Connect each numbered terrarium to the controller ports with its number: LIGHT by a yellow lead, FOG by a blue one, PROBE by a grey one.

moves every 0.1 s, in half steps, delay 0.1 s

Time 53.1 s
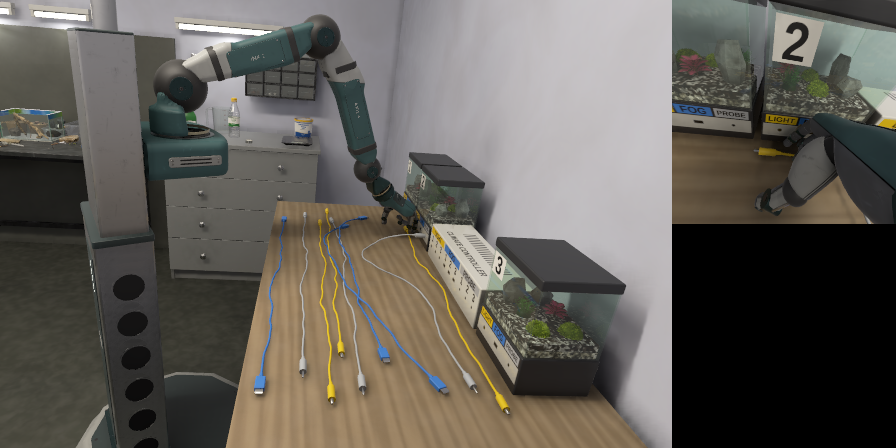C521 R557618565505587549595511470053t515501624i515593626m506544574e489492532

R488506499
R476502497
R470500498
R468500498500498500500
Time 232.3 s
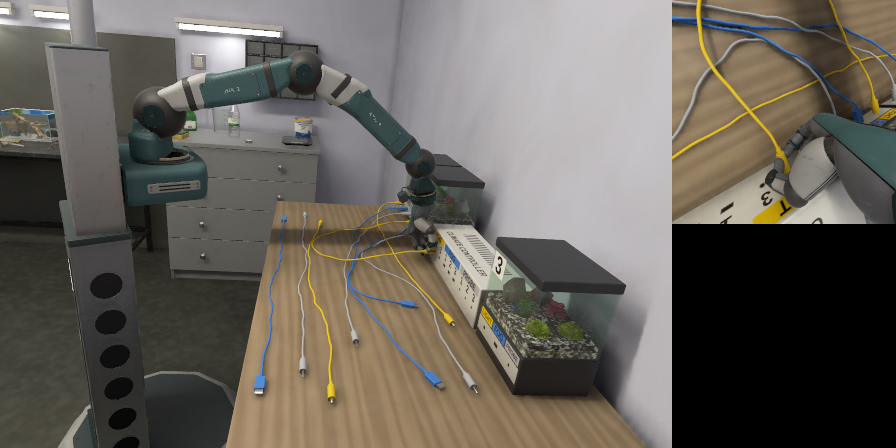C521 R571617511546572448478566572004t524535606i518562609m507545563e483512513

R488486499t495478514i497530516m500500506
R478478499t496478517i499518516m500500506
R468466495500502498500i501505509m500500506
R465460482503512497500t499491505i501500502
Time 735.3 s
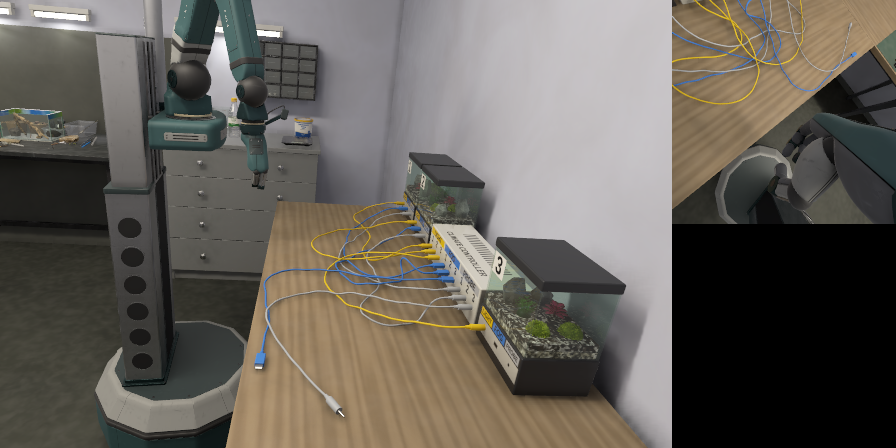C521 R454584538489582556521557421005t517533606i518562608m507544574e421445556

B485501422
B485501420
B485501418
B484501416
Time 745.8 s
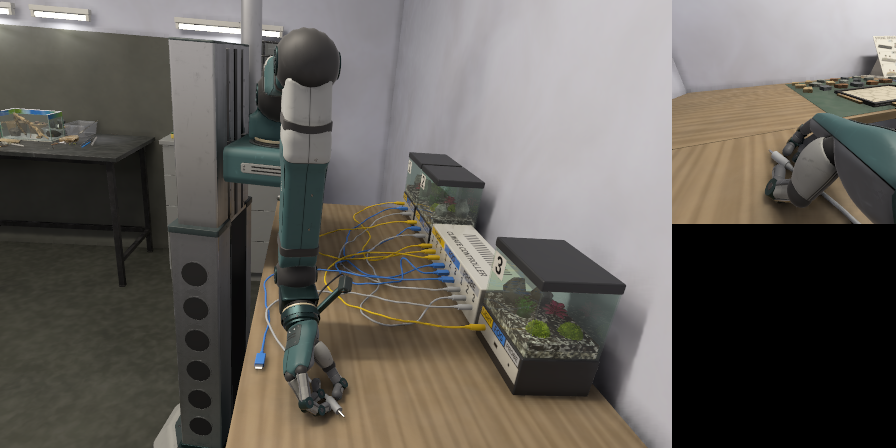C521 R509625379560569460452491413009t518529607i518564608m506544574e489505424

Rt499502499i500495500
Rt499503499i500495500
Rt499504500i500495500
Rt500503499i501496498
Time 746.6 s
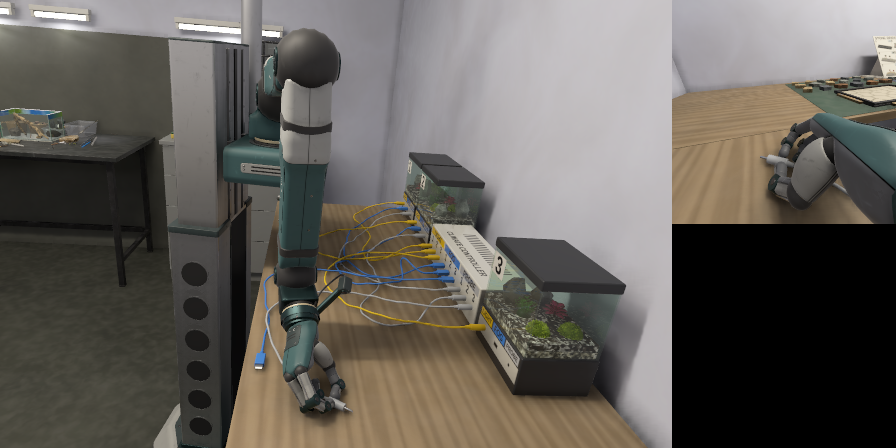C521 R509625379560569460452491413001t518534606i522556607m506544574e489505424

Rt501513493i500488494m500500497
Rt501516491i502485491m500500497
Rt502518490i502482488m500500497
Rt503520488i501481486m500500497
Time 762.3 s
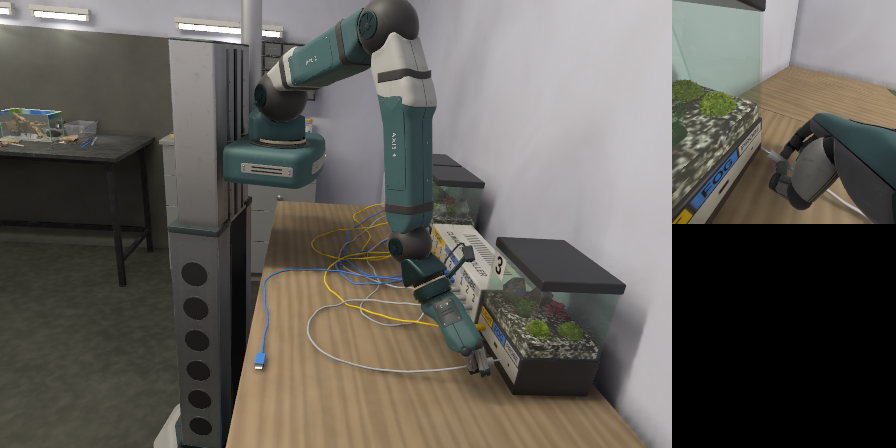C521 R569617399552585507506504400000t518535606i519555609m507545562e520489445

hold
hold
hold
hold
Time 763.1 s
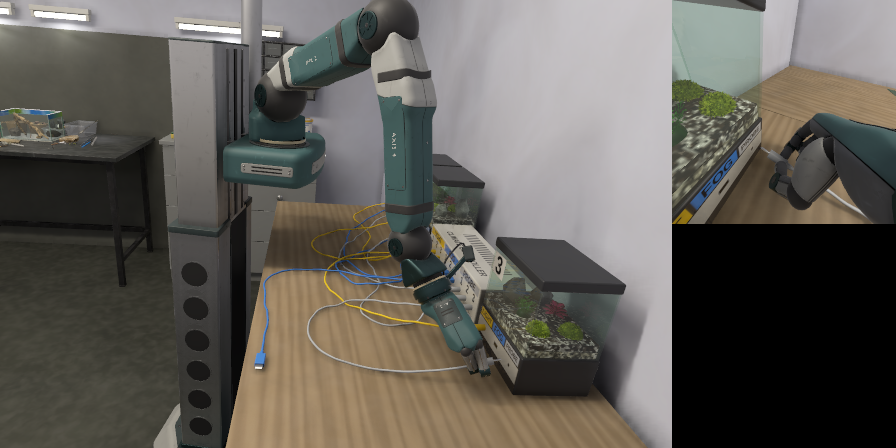C521 R569617399552585507506504400000t518535606i519555609m507545562e520489445

hold
hold
hold
hold
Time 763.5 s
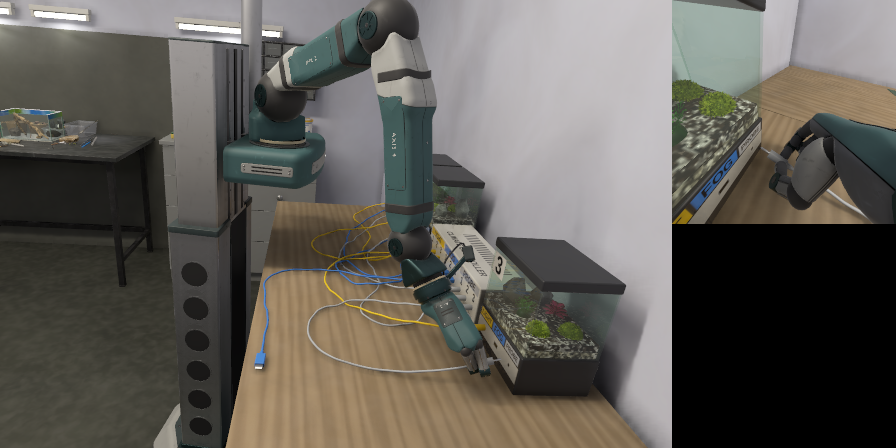C521 R569617399552585507506504400000t518535606i519555609m507545562e520489445

hold
hold
hold
hold
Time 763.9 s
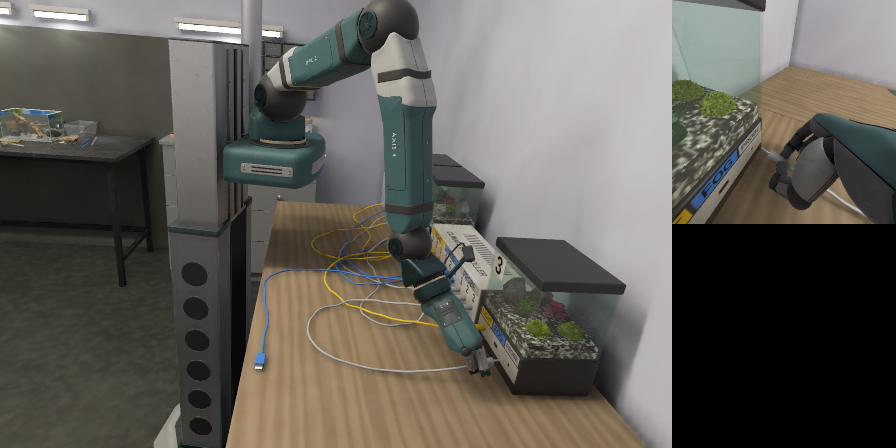C521 R569617399552585507506504400000t518535606i519555609m507545562e520489445

hold
hold
R503504500506500505500
R506508500512500508500
R507510501513500509500
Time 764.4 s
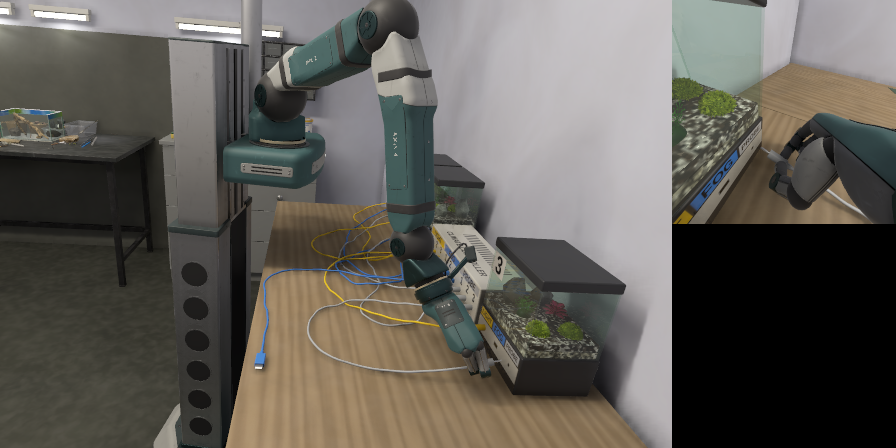C521 R570618399550586509506507400000t518535606i519555609m507545562e520489445

R506510502513500509500
R506506502510500506500
R507500501506502502500
R508500499
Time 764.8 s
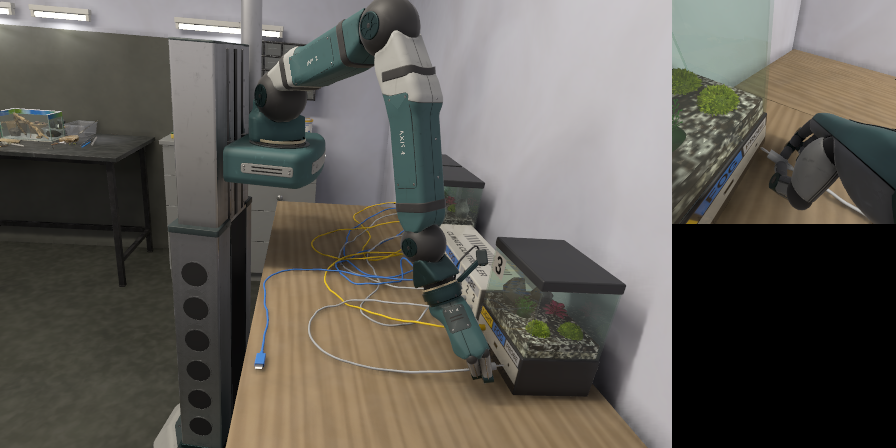C521 R571620400546588516505515401000t518535606i519555609m507545562e521489445

R510500501502498501500
R510500501
R510498501500498500500
R509500502
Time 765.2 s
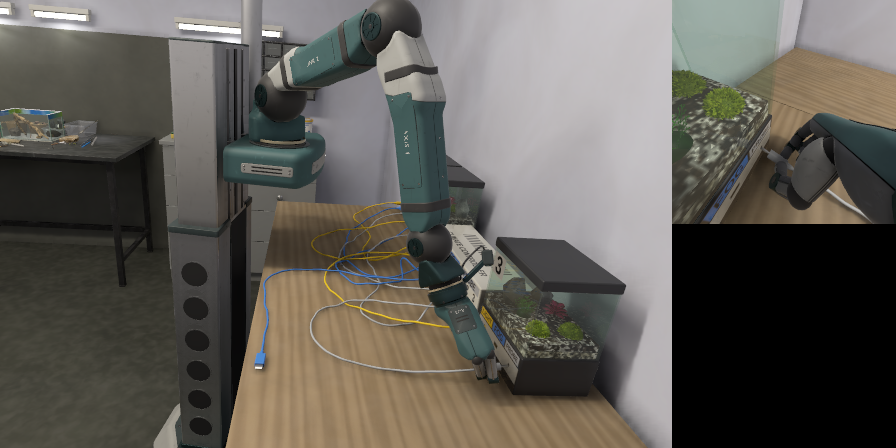C521 R573620400545588517505517402000t518535606i519555609m507545562e522490446

R507500501
Rt501514491i503486491m500500501
Rt502517490i504484490
Rt502519488i504482487
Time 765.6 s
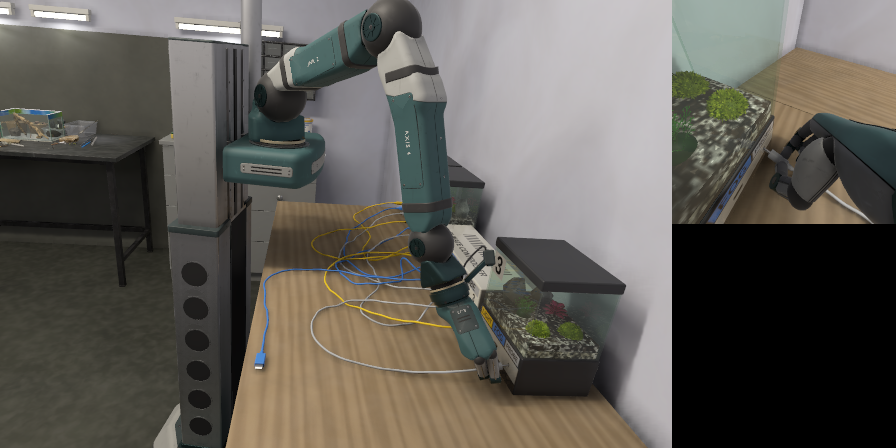C521 R574620400545588517506517402000t518535606i519555609m507545562e522490446

Rt503521486i505480485
Rt503523484i505478483
Rt503524483i505477482
R503498500497500497500
R503494500494500495500
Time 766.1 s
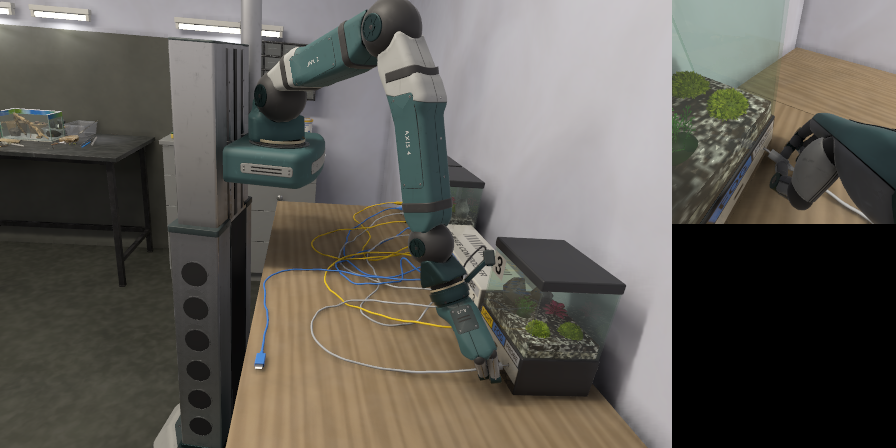C521 R574620400545587517506517402000t518536606i519555609m507545563e522490446

R503492500491500492500
R504492498491500492500
R503492500491500492500
R504490501491500492500
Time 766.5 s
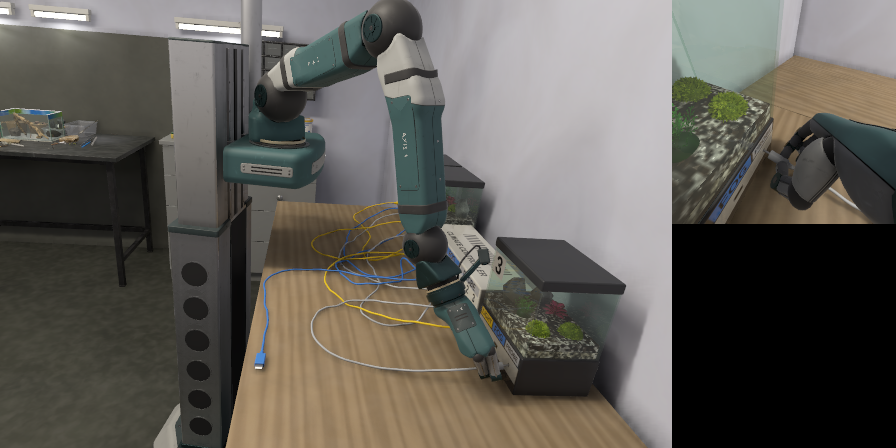C521 R574619400550586512506511401000t517536606i519556609m507545563e522490446

R506492502491500492500
R507492504492500494500
R509494505495498496500
R512496505
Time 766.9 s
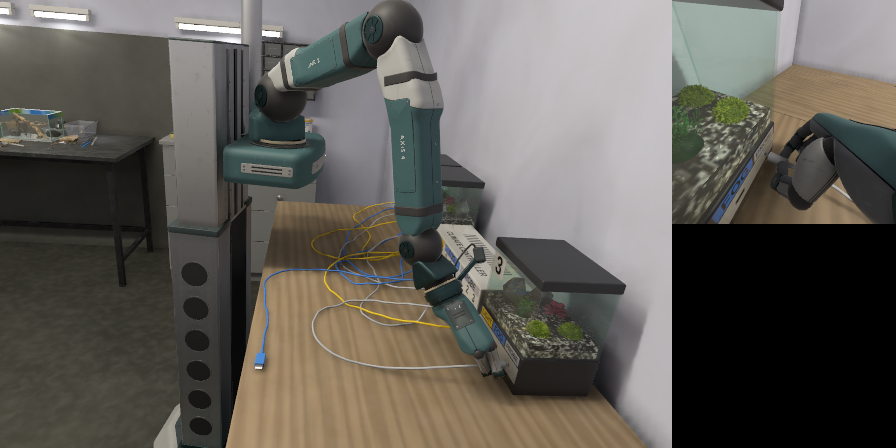C521 R575618399554584508506506400000t517536606i518556610m507545563e522491446

R516496506
R518496507498498499500
R519496506
R519496506498498499500
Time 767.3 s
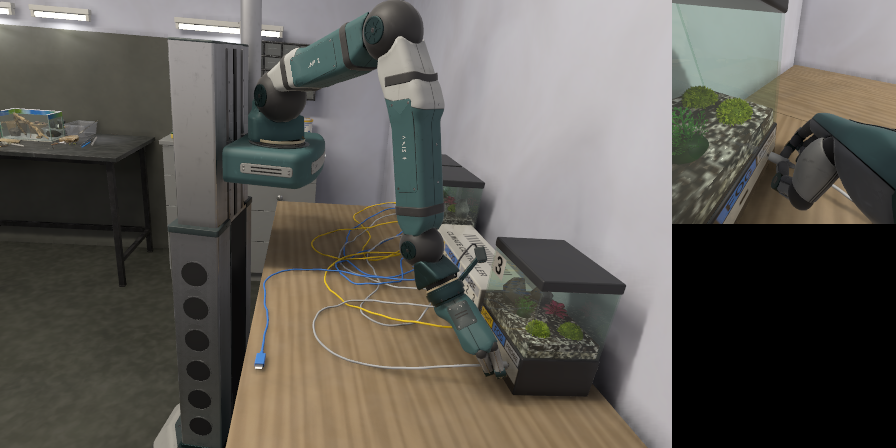C521 R576618400554584509507506400000t516537606i518557610m507545563e523491446

R516496506498498499500
Rt505522484i506476480
R509498505
R503498505
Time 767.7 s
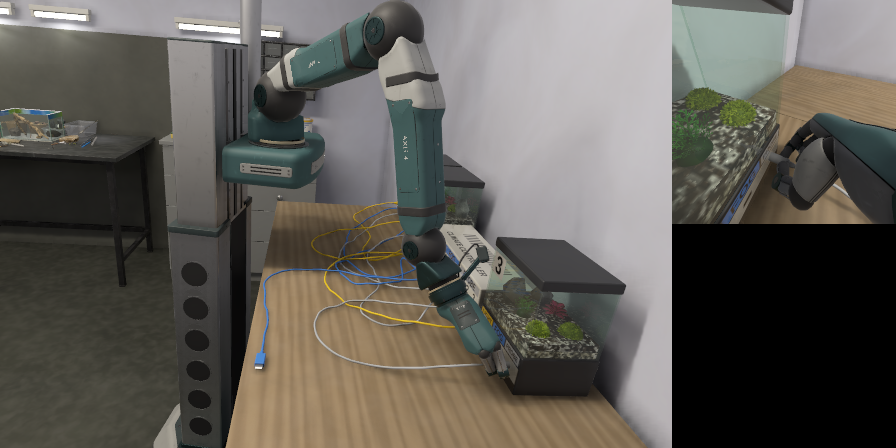C521 R577617400554584509507506400000t516537606i518557610m507545563e523491446

R502498504
R503498505
hold
hold
R502498504500500500500t502512493i503486491
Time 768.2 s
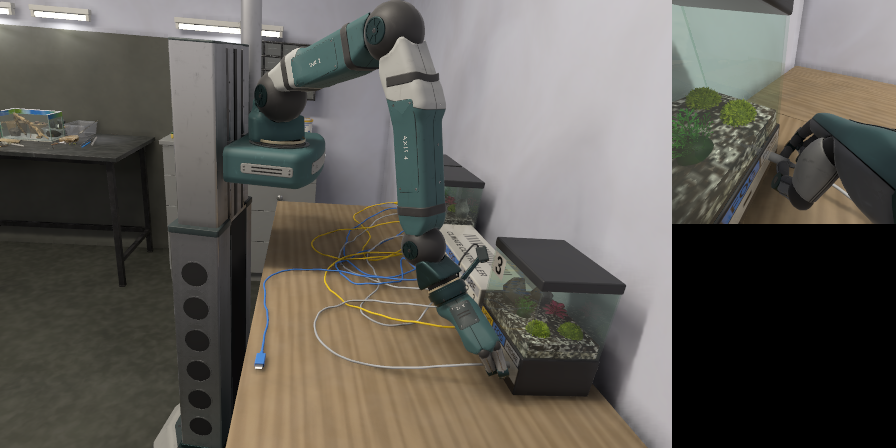C521 R577617400554584508507505400000t516537606i518557610m507545563e523491446

R499500502t499500500i500499500
R499498502t500498500i500502500
R497498500t500496500i500504500
R497498500500500500500t500490499i499511498m500499503
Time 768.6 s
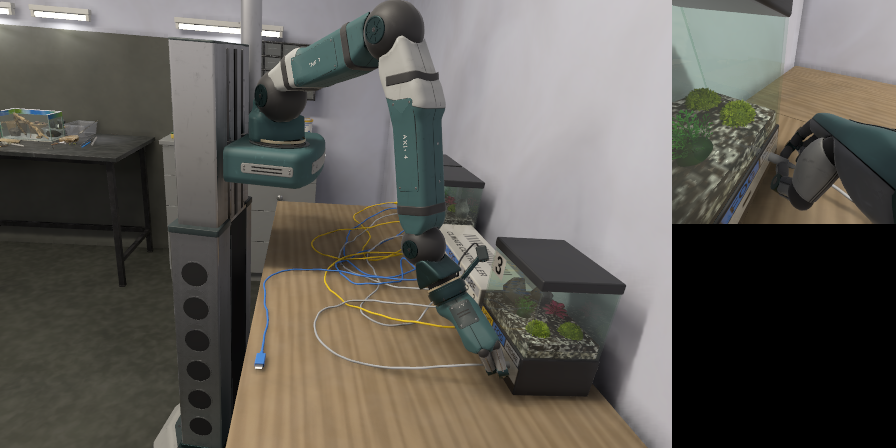C521 R576617400554584508507505400002t516535606i518559610m507545563e523491446

R497496500t500484501i498518497m500499507
R493492499t500488501i498513498m500498507
R487488500500502500500t500494500i499506499m500499507
R476476500500504500500i500499500m500500505
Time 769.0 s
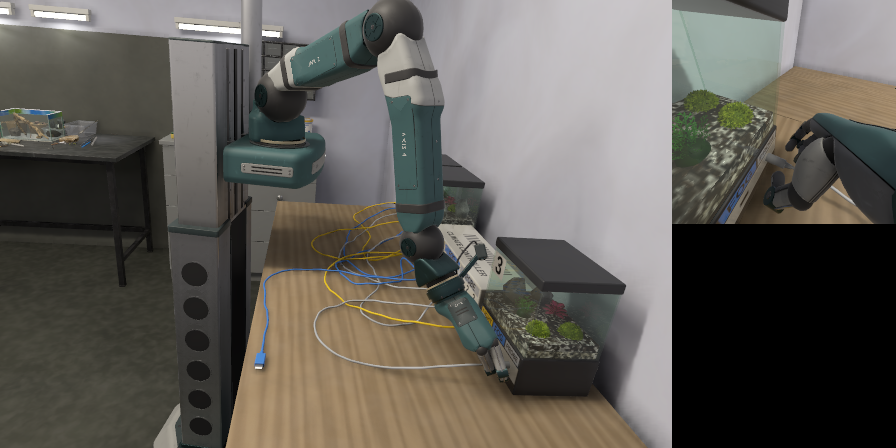C521 R575616399554584508507505400023t516521607i516574608m507543569e523490446

R463464500500506500500
R442460503500510497500
R421464509498514496500m500500501
R400478515497518495500
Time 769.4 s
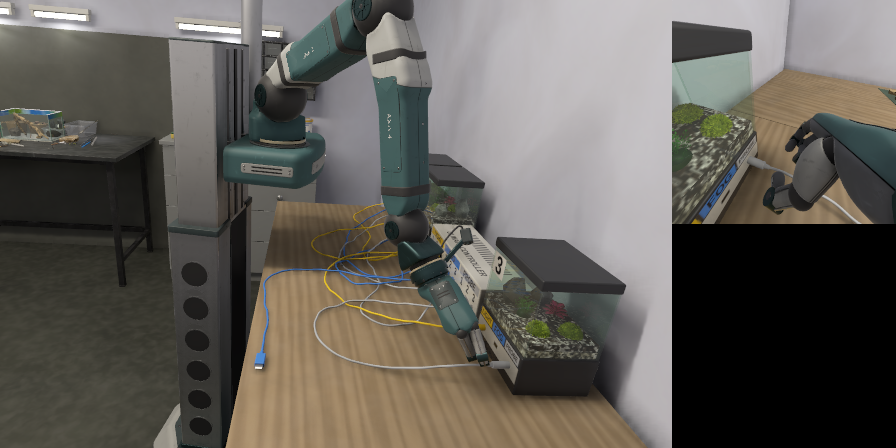C521 R565609400555583504501505400022t516521606i517573608m507544573e518483447

R384490519498522493500
R374498518498526493500
R369500517497528495500
R371502516497528495500
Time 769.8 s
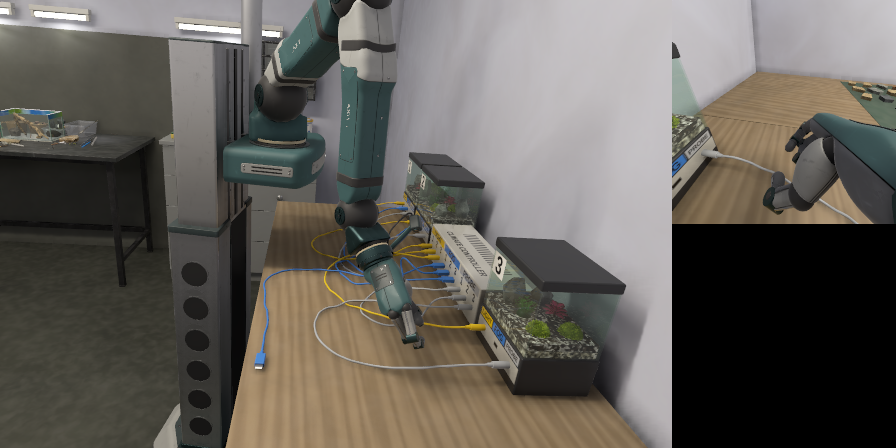C521 R540606403559580493484503401022t516521606i517572608m507543574e508478444

R371502516497530495500
R369504515497534495500
R371508513495534493500
R372520514495536496500
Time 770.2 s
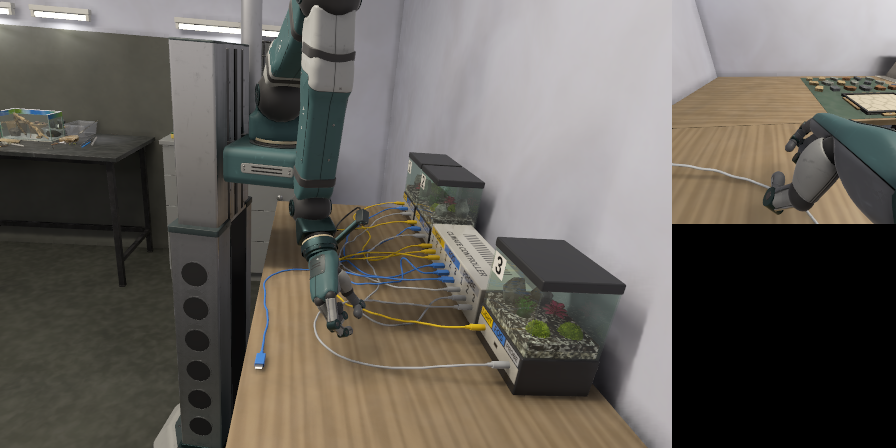C521 R513606406559577477462502408022t516521606i517572608m507543574e496479437

R375530514495536496500
R382540512495536496500
R393546511495532496500
R418538509496524499500
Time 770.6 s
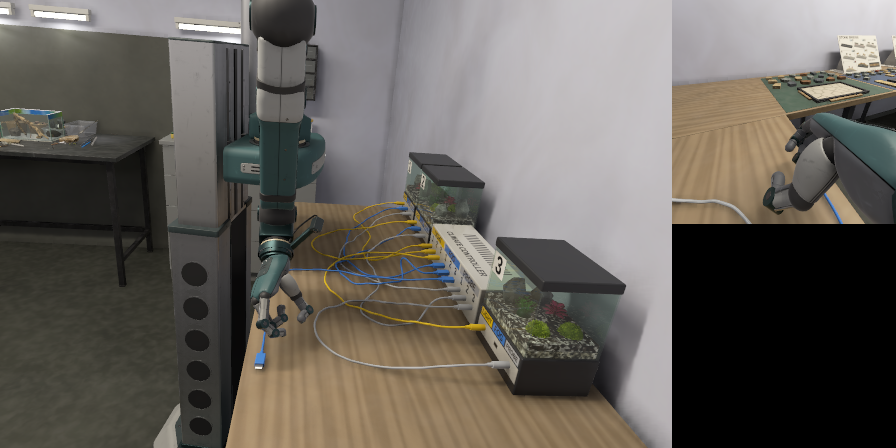C521 R488613408554574460440501420022t516521606i517572608m507543574e480490427

R447524507497516500500
R472512502
R487504502500504500500
hold
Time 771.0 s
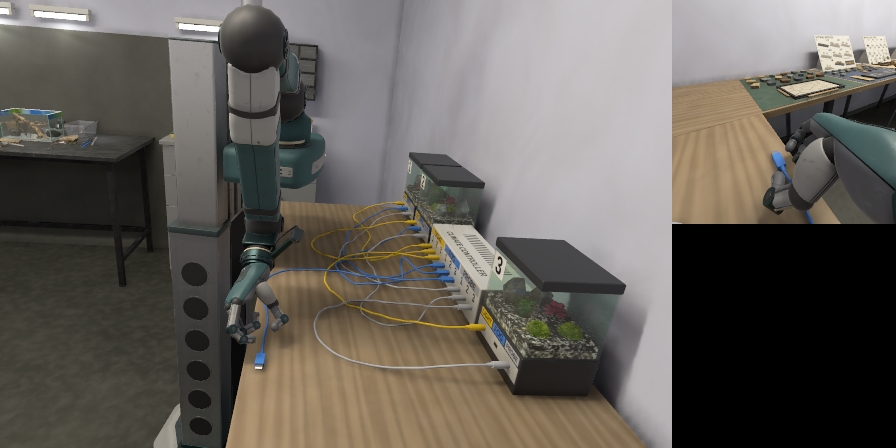C521 R479617409550573453432500427022t516521606i517572608m507543574e470499423

hold
hold
R498506490t500499501i500501500
R497512482
R498516480t500499500
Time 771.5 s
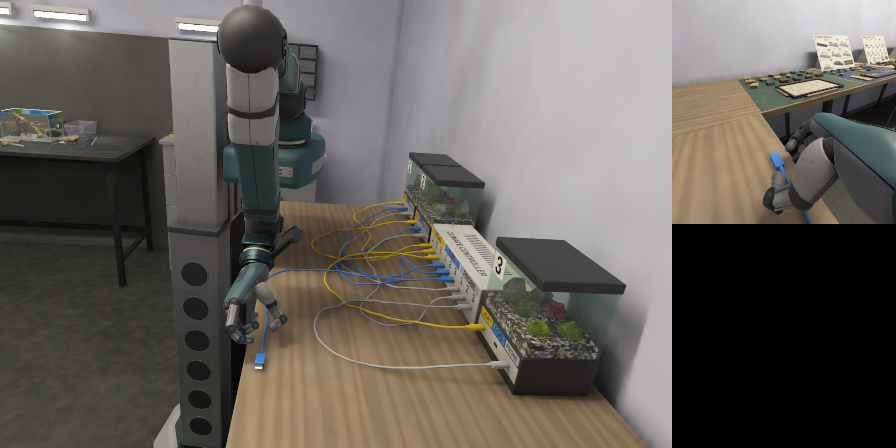C521 R478618408549573453431500427022t516521606i517573608m507543574e469499423

R497516485
R498518493
R498518496
R498514499
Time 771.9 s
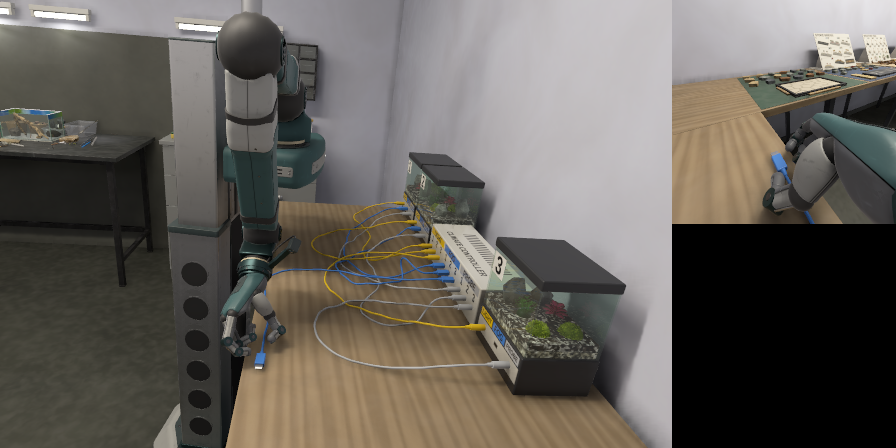C521 R478621405549573453431500427023t516520606i517573608m507543574e469502423

R500510500
R504504501
R509502502500498500500
R517500504500496500500
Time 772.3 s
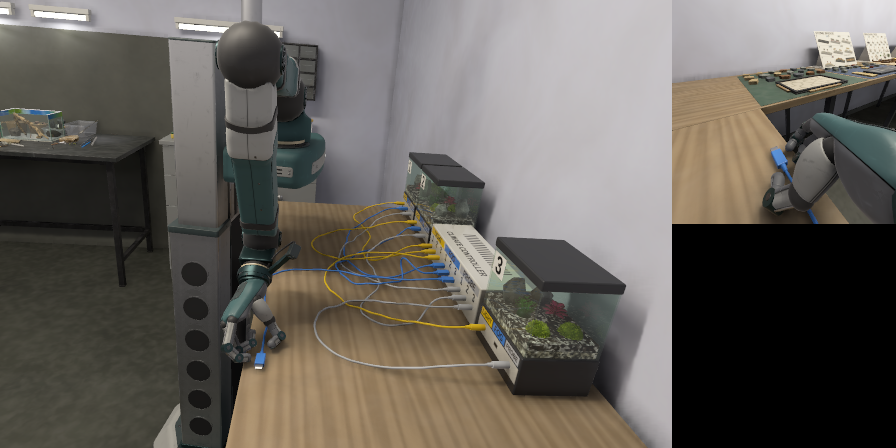C521 R478624405550573453431500427023t516520606i517573608m507543574e469504422

R525500505500494500500
R528500508500492500500
R528500508500492500500
R525500508500492500500
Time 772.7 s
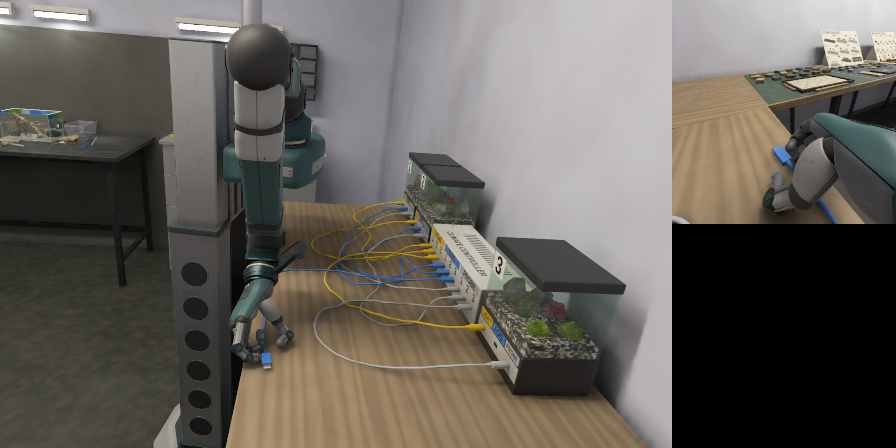C521 R483624406552573456435500424023t516520606i516574608m507543574e473505422

R522500508500494500500
R516500506500496500500
R509500502500498500500
hold
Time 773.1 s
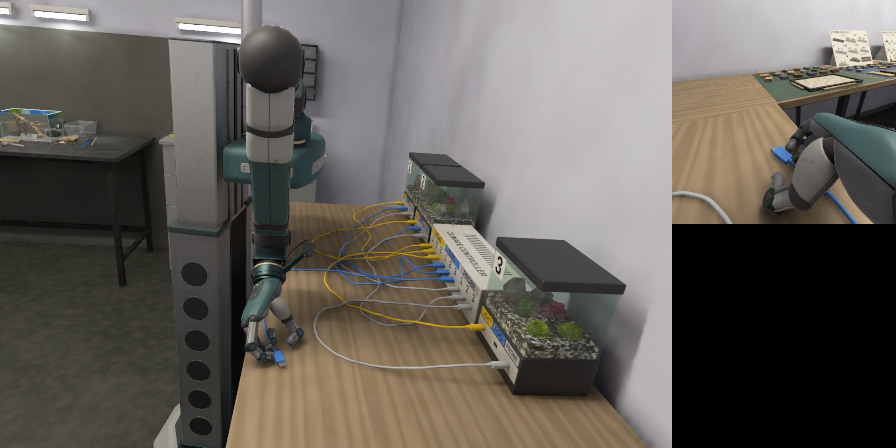C521 R487624408554573458438500421023t516520606i516573608m507543574e477505422

hold
hold
R500500497t501505500i501495500
R497500495
R494500492500502500500i501495500
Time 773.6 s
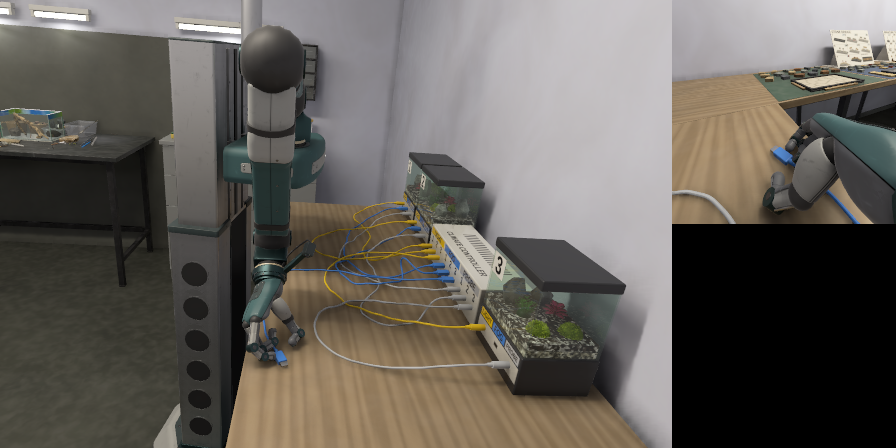C521 R487624408554573458439500421022t516521606i517573608m507543574e477505422

R494502492i500495500
R495502493t500501500i500495500
R497500495500502500500t499497500i500495500
R497500495i501495500
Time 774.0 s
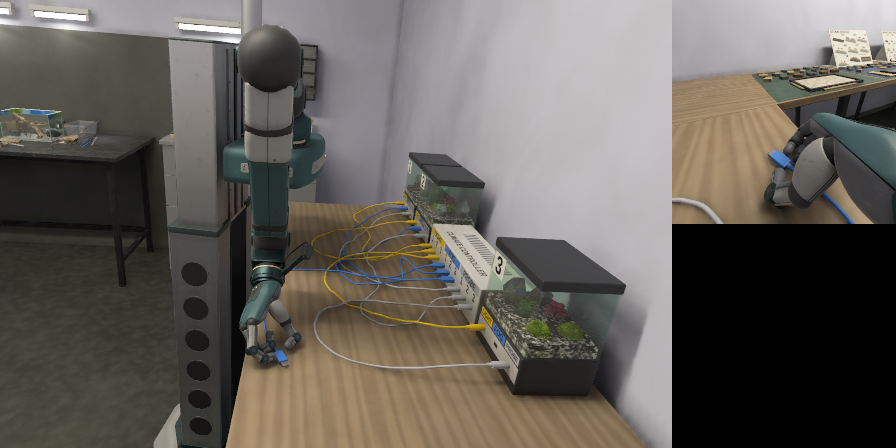C521 R486624406553573458438500422014t517526606i517565608m507543574e476505422

R498500496i501495500
Rt500498500i501495500
R498500499i500495500
Ri500495500
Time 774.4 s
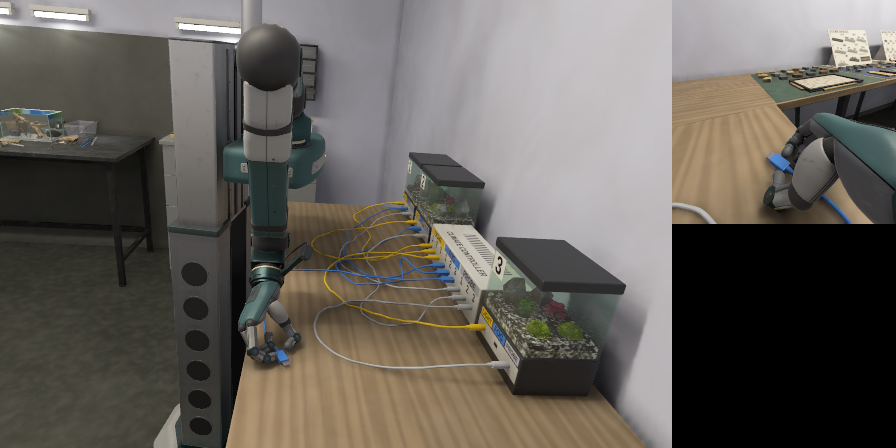C521 R486624405553573457437500422014t516522606i518560608m507543574e476505422

R500500500i500495500
R500502500i501495500
R500504500
R500504500t500503500i500498499m500500499
